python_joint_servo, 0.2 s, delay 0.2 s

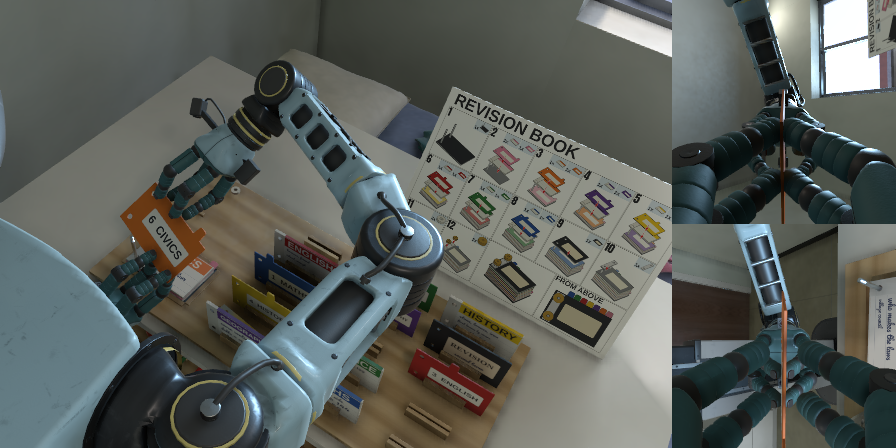R joints 84 16 -86 75 134 -90 72, 378 51 216, -66 40 -63, 68 -4 -73, 16, tips 19 -16 131, 19 16 131, -19 16 131, -19 -17 131. L joints 36 37 -116 107 -112 -93 105, 306 35 152, 66 -42 62, 67 -3 -74, 0, tips 19 4 130, 19 -7 130, -19 -7 130, -19 5 130. Torso joints 673. Base. Camera -67 -373 897, 60 24 -77, 47 -88 9
right.servo_j([1.466, 0.279, -1.496, 1.311, 2.346, -1.576, 1.258])
right.gripper.move(0.016)
right.move_thumb(0.019, -0.016, 0.131)
right.move_index(0.019, 0.016, 0.131)
right.move_middle(-0.019, 0.016, 0.131)
right.move_ring(-0.019, -0.017, 0.131)
left.servo_j([0.628, 0.640, -2.025, 1.864, -1.951, -1.619, 1.837])
left.gripper.move(0.000)
left.move_thumb(0.019, 0.004, 0.130)
left.move_index(0.019, -0.007, 0.130)
left.move_middle(-0.019, -0.007, 0.130)
left.move_ring(-0.019, 0.005, 0.130)
torso.move(0.673)
base.move(0.000, 0.000, 0.000)

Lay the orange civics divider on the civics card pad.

right.servo_j([1.561, 0.434, -1.546, 1.606, 2.157, -1.516, 1.332])
right.move_thumb(0.019, -0.016, 0.130)
right.move_middle(-0.019, 0.017, 0.131)
right.move_ring(-0.019, -0.016, 0.131)
left.servo_j([0.565, 0.650, -1.981, 1.941, -1.798, -1.614, 1.811])
left.move_thumb(0.019, -0.018, 0.116)
left.move_index(0.019, 0.026, 0.107)
left.move_middle(-0.019, 0.025, 0.107)
left.move_ring(-0.019, -0.027, 0.106)
